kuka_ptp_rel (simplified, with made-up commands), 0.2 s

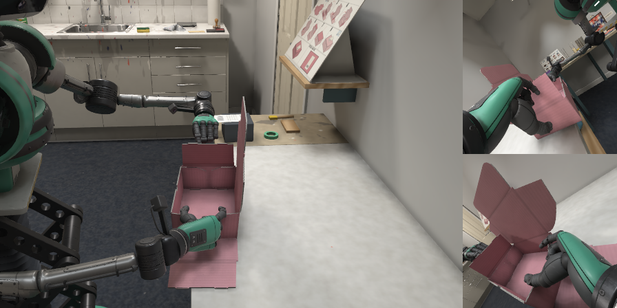R joints -12 13 9 112 86 -46 9, 448 -151 875, 20 95 -22, 98 -21 1, 46, tips 22 5 125, 17 89 126, 6 43 72, -10 41 64, -21 39 58. L joints 51 34 -43 65 127 -86 -90, 495 100 911, -15 -62 -77, 17 75 -64, 46, tips 15 -5 124, 15 -88 125, 7 -44 74, -10 -40 66, -21 -39 60. Torso joints 263. Base. Camera 279 -937 1415, 26 86 -43, 96 -28 1

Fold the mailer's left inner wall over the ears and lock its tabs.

R: GRIP(48.6)
R: SET_ring({ring_x -0.1, ring_y -0.1, ring_z 1.0})
L: PTP_REL {A1 -1.22, A2 -2.22, A3 -0.71, A4 1.02, A5 -1.58, A6 2.29, A7 0.14}
L: GRIP(46.3)
L: SET_index({index_x -0.1, index_y -1.0, index_z 0.0})
